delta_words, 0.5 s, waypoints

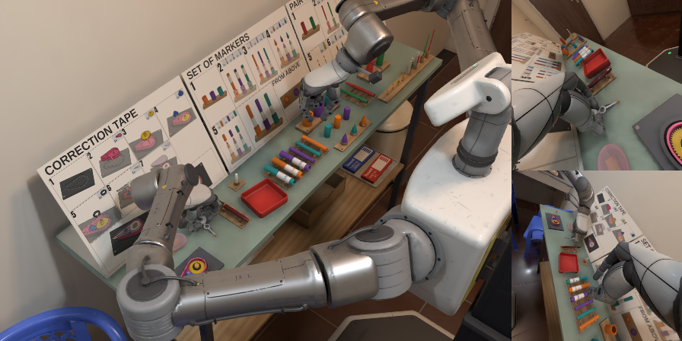R 147 909 1051, 0 100 0, -100 0 -10, 7, tips 16 33 134, 17 67 135, 7 47 80, -11 43 71. L -129 1117 887, 2 100 2, -72 3 -69, 6, tips 17 -35 122, 18 -67 123, 7 -47 79, -11 -43 70. Base. Camera 1123, 0 72 69, 100 0 0

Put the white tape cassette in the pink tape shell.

R right 0t500500500i499500500m500500500r500500500 L left 1 down 2 tipaway 0 close 6t501496501i501505501m500500502r500500502 B500500500
